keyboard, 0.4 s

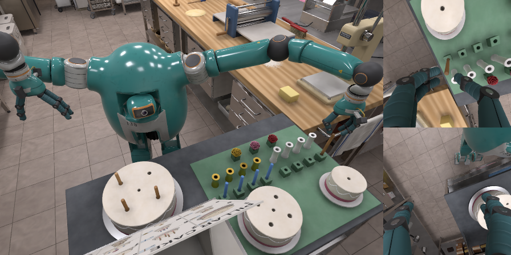R -490 489 558, 0 100 0, 100 0 8, 126, tips 0 -75 146, 12 74 147, -12 74 147. L 509 606 578, 5 100 2, -100 4 3, 26, tips 0 22 146, 12 -21 147, -12 -21 147. Base. Camera 786, -2 71 71, 100 2 0

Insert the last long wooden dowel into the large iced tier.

L> a2 f44 w1 k1 x17 thumb 0 -10 0 index 0 9 0 middle 0 8 0
